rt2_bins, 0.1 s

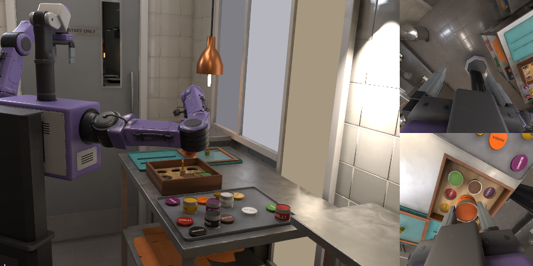R 399 -408 161, 0 0 -100, -98 20 0, 49. L 499 309 472, 0 0 -100, 0 -100 0, 94. Base. Camera -972 -954 561, 91 34 -22, 36 -93 4

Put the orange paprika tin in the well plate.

0 138 142 123 128 128 128 147 128 128 128 128 128 128 0 128 128 128
